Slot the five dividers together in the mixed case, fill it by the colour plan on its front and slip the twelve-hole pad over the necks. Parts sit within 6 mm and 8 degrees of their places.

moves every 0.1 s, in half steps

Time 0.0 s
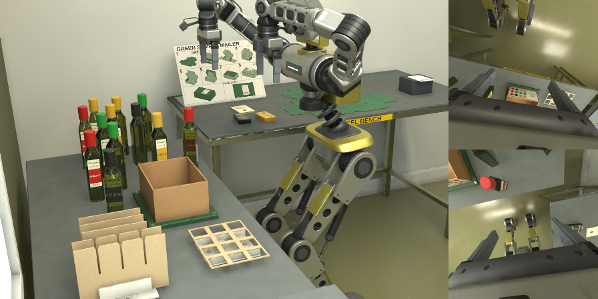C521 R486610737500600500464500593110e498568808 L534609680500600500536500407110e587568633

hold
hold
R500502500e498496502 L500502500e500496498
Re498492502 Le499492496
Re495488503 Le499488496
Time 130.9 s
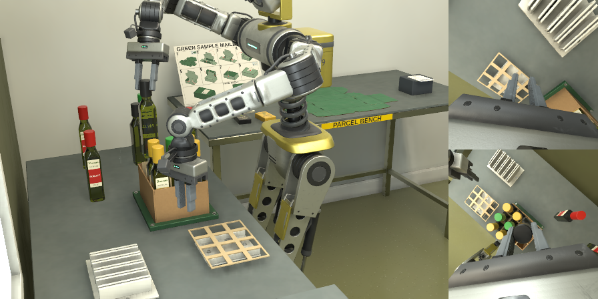C521 R443604635490593464404500528033e452550727 L475659556500600500424500565022e542577553

R500510500500498500500
R500524500
R500534500500498500500
R500536500e496510497
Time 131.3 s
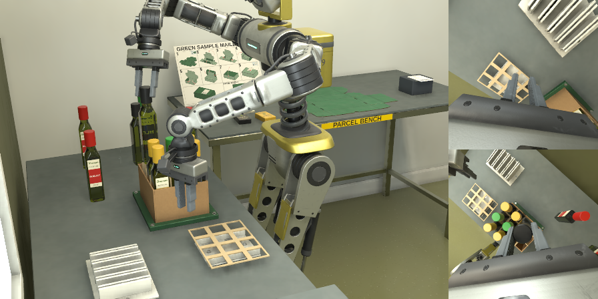C521 R443610634490593464404500527033e451553726 L475659556500600500424500565022e542577553

R502538500e496510497
R502538502e494512497
R502540502e494514499
R502546500
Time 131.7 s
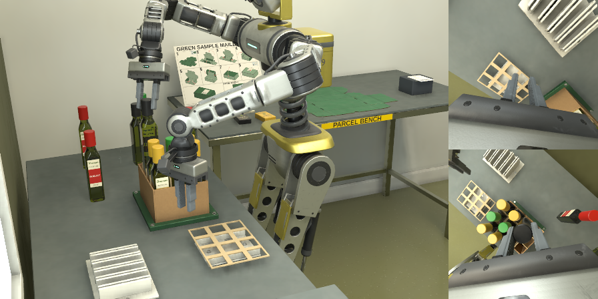C521 R443619635490593464404500527033e450555726 L475659556500600500424500565022e542577553

R502552500
R502562500
R502572500
R502578502e492532485
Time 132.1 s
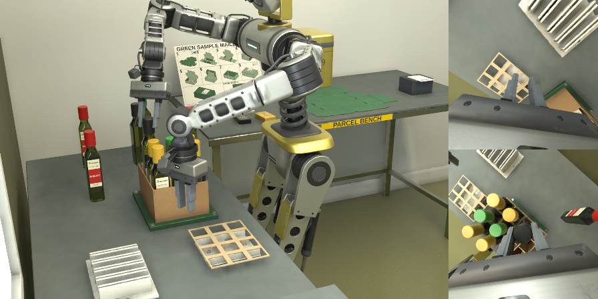C521 R444634634490593463404500527033e448562724 L475659556500600500424500565022e542577553

R500566502e494528487
R500548502e496524489
R502530500e497518491
R502518500e499510494
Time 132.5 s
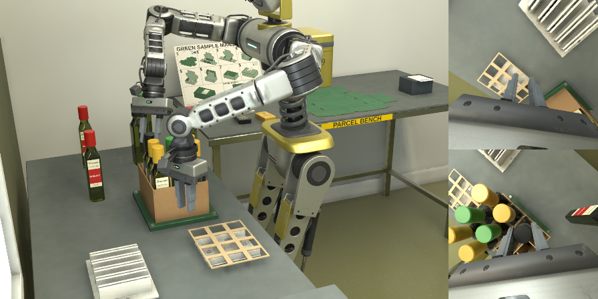C521 R444644634490593464404500527033e447567722 L475659556500600500424500565022e542577553

R500508502e500502498
hold
hold
hold
R500502500500500500523
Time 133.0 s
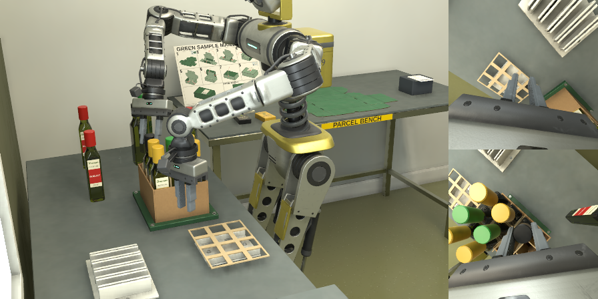C521 R444645634490593463404500527033e447568722 L475659556500600500424500565022e542577553

hold
hold
hold
R500494500
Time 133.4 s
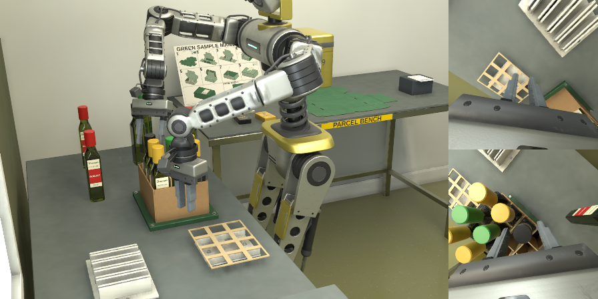C521 R443645634490593463404500527056e447568722 L475659556500600500424500565022e542577553

R500480500
R500464500
R500452502
R500454514504498501500
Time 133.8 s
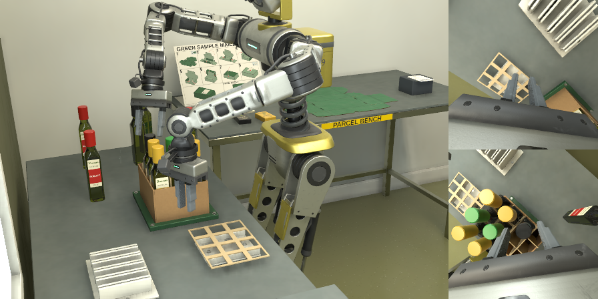C521 R443638635490593463404500527056e447565723 L475659556500600500424500565022e542577553

R499468536508492499500
R495482564512486498500e501482545
R491490590514484498500
R491494604516484500500
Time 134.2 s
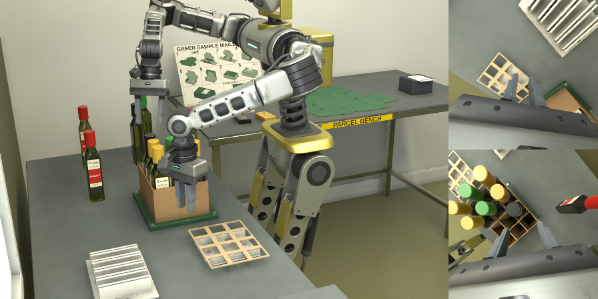C521 R442633650494596472401499517056e447561733 L475659556500600500424500565022e542577553

R492500610516484498500
R489500612514484498500e514498581
R489500612514484498500e520496582
R489500612516484500500e523500578
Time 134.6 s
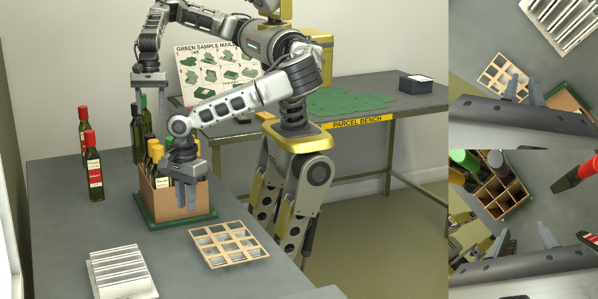C521 R440633674497598481400498505056e450561751 L475659556500600500424500565022e542577553

R488498611518482501500e525502575
R484496611518482499500e528502567
R479492612521480497500e531504563
R476490610518482499500e533508562
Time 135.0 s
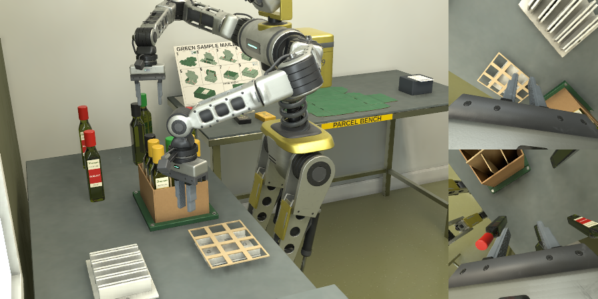C521 R436632698500600495400499490056e457561767 L475659556500600500424500565022e542577553

R472492607512488500500e539512566
R472494607508494501500e543520567
R472496607506496501500e547522566
R472498605e550524560
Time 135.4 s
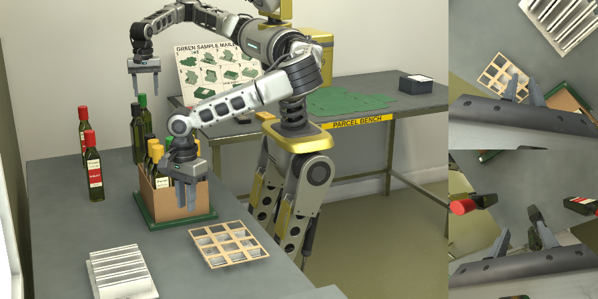C521 R430630721500600499401500485056e466565781 L475658556500600500424500565022e542577553

R472498605e549530554
R472500605e548530547
R472504605
R475508599
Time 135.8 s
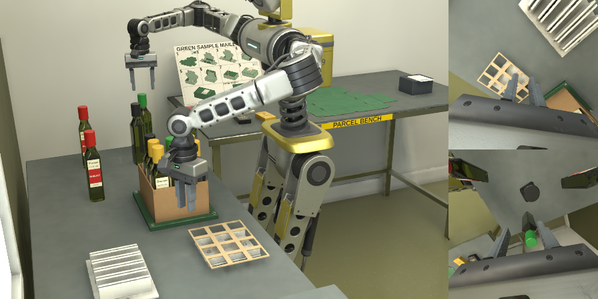C521 R425631744500600499401500485056e477572792 L475659556500600500424500565022e542577553

R476512592
R481516572
R487518545
R493514521
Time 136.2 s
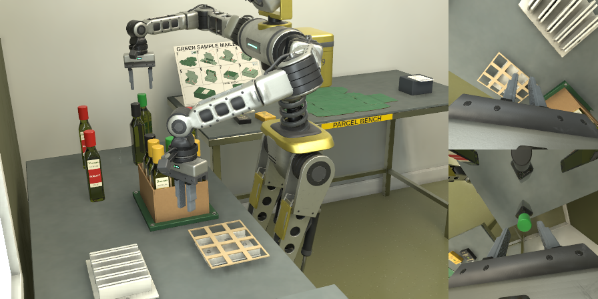C521 R421634757500600500401500485056e482576796 L475659556500600500424500565022e542577553

R497506508
hold
hold
R500510498
R500522500
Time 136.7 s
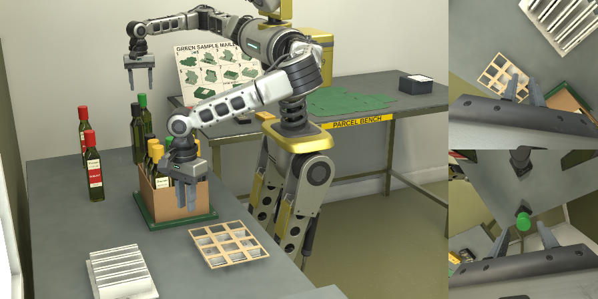C521 R421635758500600500401500485056e482577796 L475659556500600500424500565022e542577553

R500538500
R500548500
R500542500
R500528500
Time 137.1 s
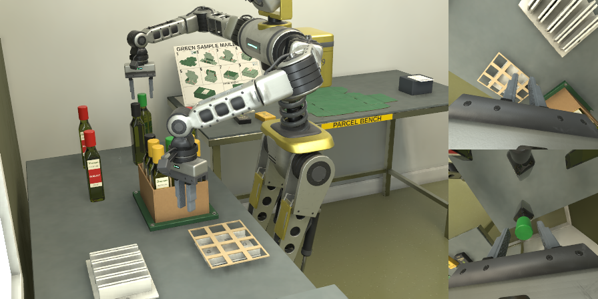C521 R421644758500600500401500485056e481578796 L475659556500600500424500565022e542577553

R500514500
hold
hold
hold
R500500500500500498460
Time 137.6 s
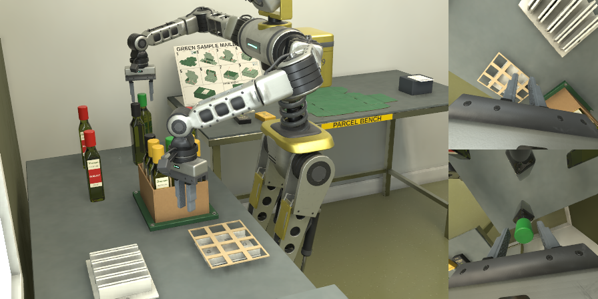C521 R421646758500600500401500485056e481578796 L475659556500600500424500565022e542577553

R500500500500500498460
R500500500500500500460
R500500500500500500490
R500494500500500500490
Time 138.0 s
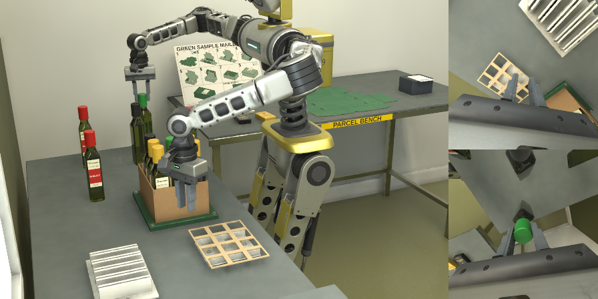C521 R421646758501600500401501485033e481578796 L475659556500600500424500565022e542577553

R500482500500500500490
R503468492
R511460481
R524452463
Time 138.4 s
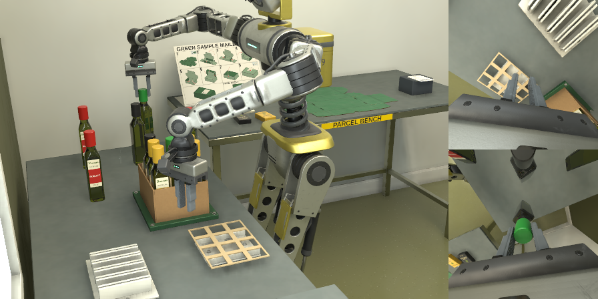C521 R423640755501600500401501485033e481577796 L475659556500600500424500565022e542577553

R539448441
R551450427
R556452419
R555454417
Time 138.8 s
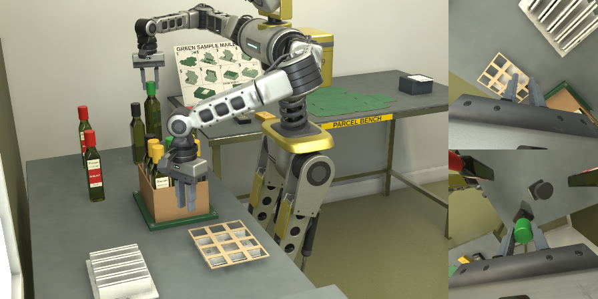C521 R434630740500600500401500485033e480575795 L475659556500600500424500565022e542577553

R551454417
R547454412500502500500
R542454409
R532454408500504500500e451450446
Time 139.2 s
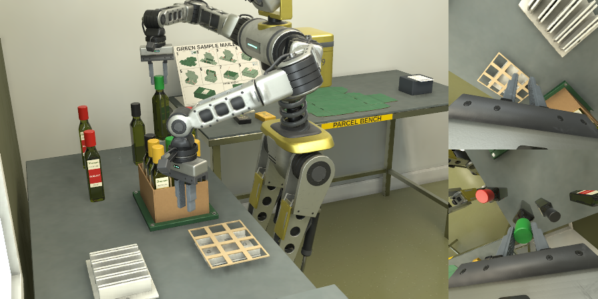C521 R443620721500600500401500487033e472569788 L475659556500600500424500565022e542577553

R524454405500506500500e451440434
R515454401500508500500
R505456400498508502500
R499460399498510502500
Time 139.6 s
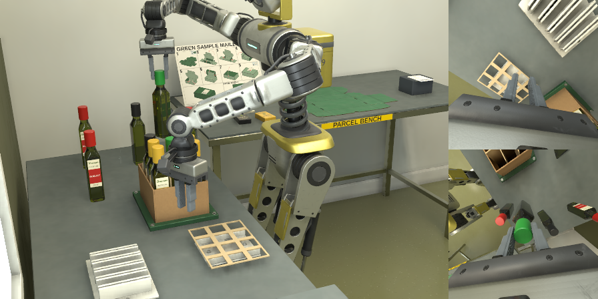C521 R446611699500600500400500493033e462557772 L475659556500600500424500565022e542577553

R501462399500514500500e465456406
R505466396500516500500e474456403
R510470394500518502500e480464402
R513474397500520502500e486470401
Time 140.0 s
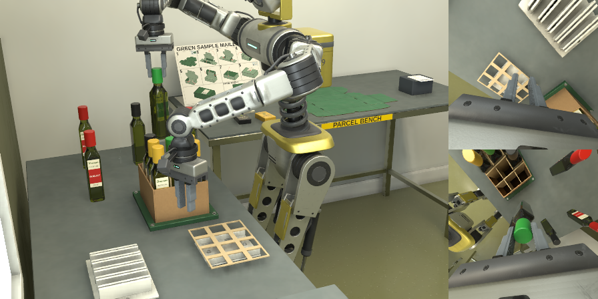C521 R447605677500600501400500505033e455549751 L475659556500600500424500565022e542577553

R519478398500520500500e495474400
R523484396498522500500e501478401
R526486395498524502500e507482400
R525492401500526502500e512488403
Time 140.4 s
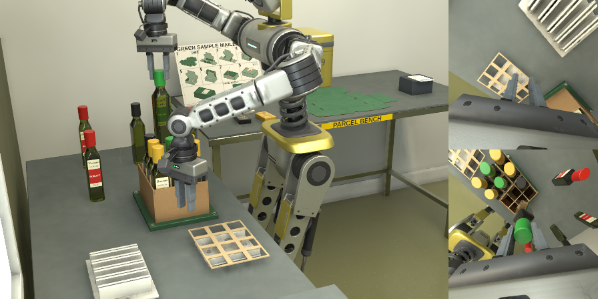C521 R452602654500600500403500522033e455544729 L475659556500600500424500565022e542577553

R526500409500526500500e515496409
R519506428500522500500e515500429
R513510455500516500500e510502457
R505510481500510502500
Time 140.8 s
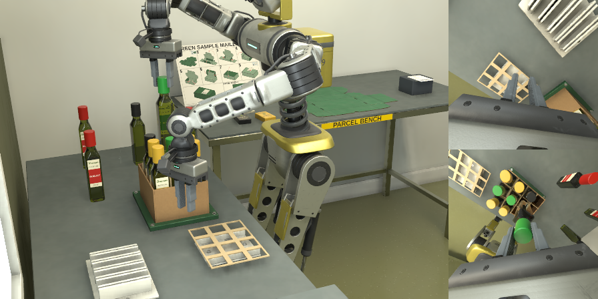C521 R456604641500600500407500537033e458544713 L475659556500600500424500565022e542577553

hold
R498498500500502500500
hold
hold
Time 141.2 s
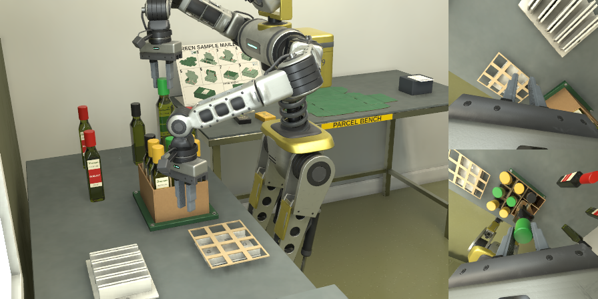C521 R456604640500600500408500538033e458544712 L475659556500600500424500565022e542577553

R500510500498500500500
R500522500
R500532502
R500538502
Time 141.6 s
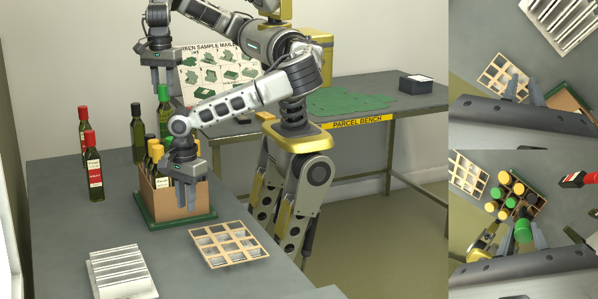C521 R456610640500600499408501538033e457546713 L475659556500600500424500565022e542577553

R500540500
R500538500e495512495
R502540500e495512493
R502544500e493518493
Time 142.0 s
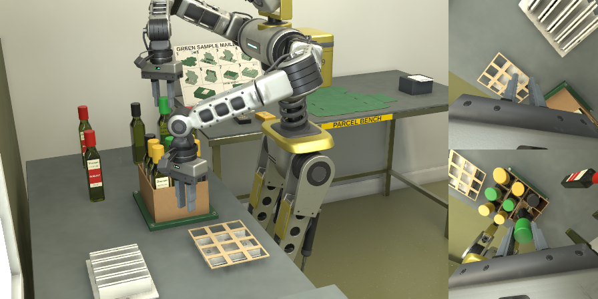C521 R456619640500600499408501538033e455549712 L475659556500600500424500565022e542577553

R502552500e493520493
R502560500
R502572500
R500578500
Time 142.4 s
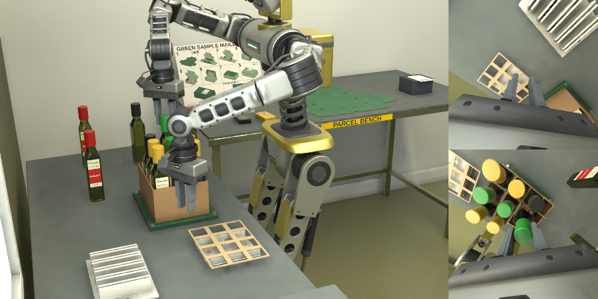C521 R456634640500600499408501538033e453556710 L475659556500600500424500565022e542577553

R502566500
R502548500e498520490
R500530500
R500518500
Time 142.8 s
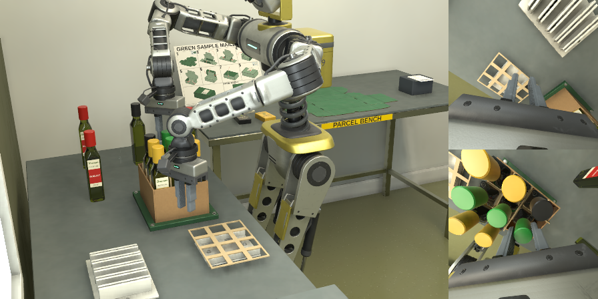C521 R456644640500600499408501538033e452561707 L475659556500600500424500565022e542577553

hold
R500500500
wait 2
R502502500500500500523
hold
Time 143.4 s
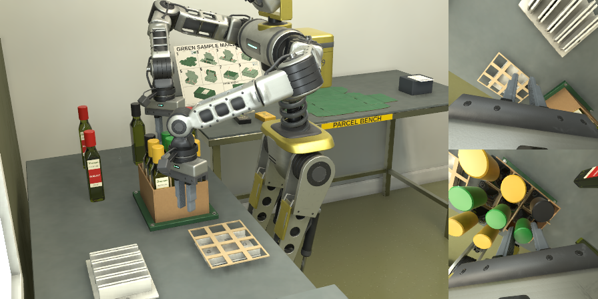C521 R456645640500600499408501538045e452562707 L475659556500600500424500565022e542577553

hold
hold
R500498500
R500488500
R498474500
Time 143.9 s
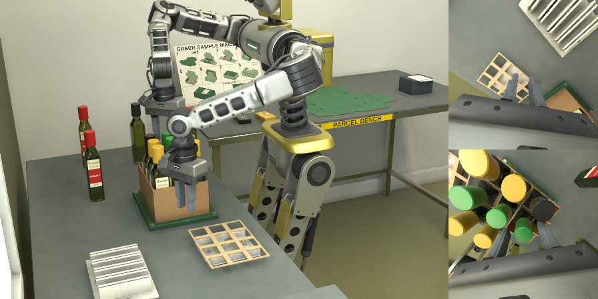C521 R456644640500600499408501538056e452562707 L475659556500600500424500565022e542577553

R500458502
R496448501
R477452503498500500500
R455464505498500502500e499486518
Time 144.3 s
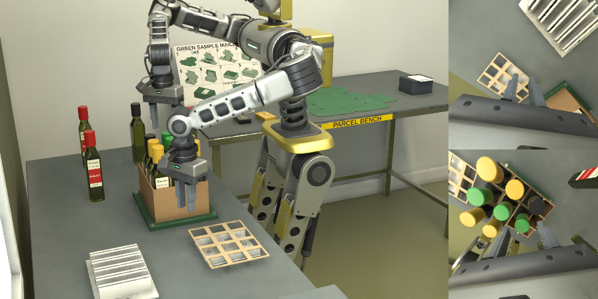C521 R454635641500600499408501538056e452558710 L475659556500600500424500565022e542577553

R428472510498500502500e495496519
R409476513496500501500e491506523
R399482513494500501500e489514519
R397486515493500503500e490518515
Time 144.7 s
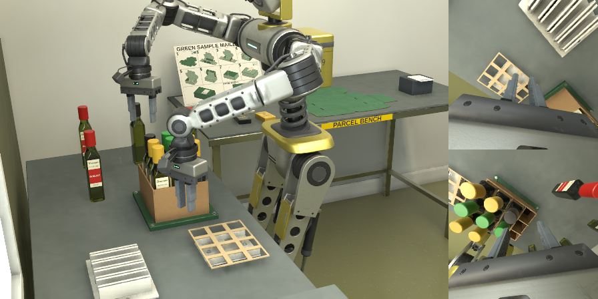C521 R436629643499600495408501538056e450558714 L475659556500600500424500565022e542577553

R397494515491500505500e490522515
R394500517489502506500e490524513
R394506519487502508500e488530510
R398510521487500506500e491532507
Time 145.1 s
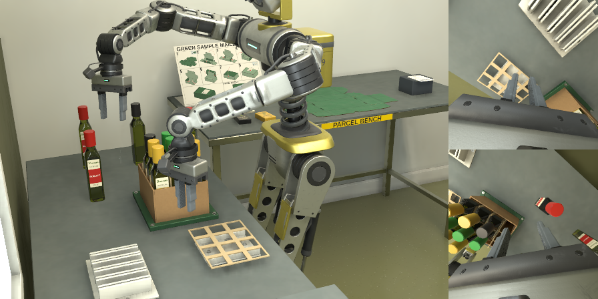C521 R413629647496599488408501539056e448564717 L475659556500600500424500565022e542577553

R408516521489500504500
R422522519491500505500
R448524512495500505500
R473522506497500504500
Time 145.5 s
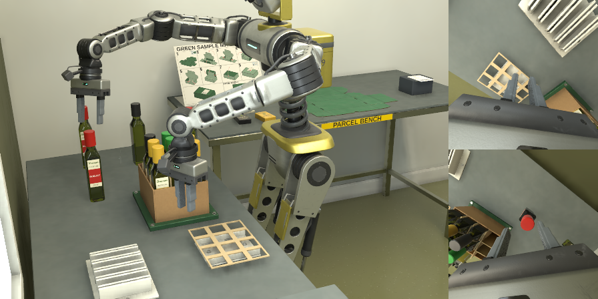C521 R397633651493598482408501539056e447571716 L475659556500600500424500565022e542577553

R492512499
hold
hold
R500500500
